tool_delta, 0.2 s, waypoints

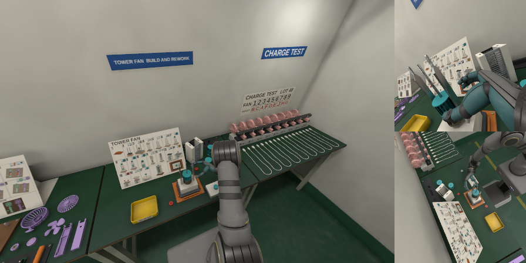R -13 626 461, -90 28 -35, -36 0 93, 64, tips 13 1 105, 20 77 105, 6 77 105. Base. Camera 776, 0 60 80, 100 0 0

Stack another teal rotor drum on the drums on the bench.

R500500514500500500501t500500500i500500500m500500500 B500500500
